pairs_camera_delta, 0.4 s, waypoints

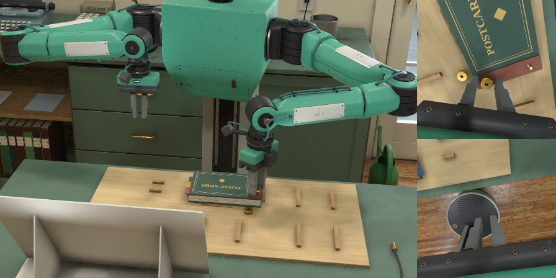R -196 -74 1813, -2 89 46, -99 -6 9, 15. L 125 124 1647, -2 89 45, 61 -35 72, 31. Base. Camera 915, 2 -89 -45

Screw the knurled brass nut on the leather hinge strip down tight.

R: position x=+0 y=+0 z=+0 rotation rx=+0.0 ry=+0.0 rz=-0.1 | L: position x=+0 y=+0 z=+0 rotation rx=+0.5 ry=-26.6 rz=-13.7 grip=-31 | base forward=+0 left=+0 turn_left=+0.0
